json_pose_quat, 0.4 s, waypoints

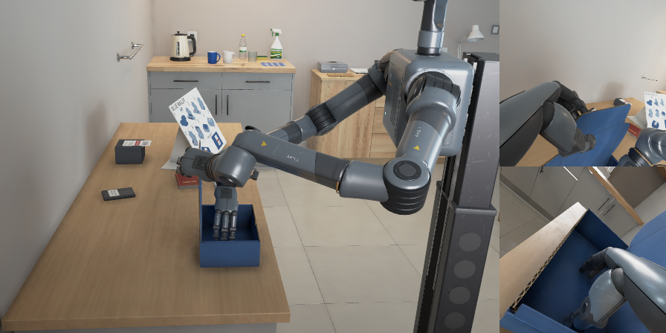R 573 67 819, 6 2 -100, -11 99 1, 77, tips 16 0 124, 28 93 126, 6 95 124, -17 94 121. L 622 218 1080, 6 -84 -53, -97 8 -23, 33, tips 17 -21 123, 26 -71 124, 6 -71 124, -15 -70 121. Base. Camera 384 1426 1519, 9 -94 -34, -99 -10 3
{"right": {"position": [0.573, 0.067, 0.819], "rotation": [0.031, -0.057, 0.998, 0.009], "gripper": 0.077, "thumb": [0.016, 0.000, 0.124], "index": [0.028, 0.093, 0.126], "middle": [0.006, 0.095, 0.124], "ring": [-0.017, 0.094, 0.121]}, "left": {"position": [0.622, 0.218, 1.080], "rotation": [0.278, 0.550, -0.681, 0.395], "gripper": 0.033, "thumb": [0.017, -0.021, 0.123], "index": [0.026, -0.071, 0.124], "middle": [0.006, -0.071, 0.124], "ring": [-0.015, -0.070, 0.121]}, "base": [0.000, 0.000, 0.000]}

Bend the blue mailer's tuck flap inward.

{"right": {"position": [0.572, 0.065, 0.803], "rotation": [0.029, -0.054, 0.998, 0.007], "gripper": 0.062, "thumb": [0.019, 0.005, 0.125], "index": [0.028, 0.095, 0.124], "middle": [0.006, 0.094, 0.124], "ring": [-0.016, 0.094, 0.122]}, "left": {"position": [0.624, 0.219, 1.078], "rotation": [0.271, 0.547, -0.684, 0.400], "gripper": 0.022, "thumb": [0.017, -0.028, 0.123], "index": [0.025, -0.065, 0.124], "middle": [0.006, -0.065, 0.124], "ring": [-0.014, -0.062, 0.121]}}
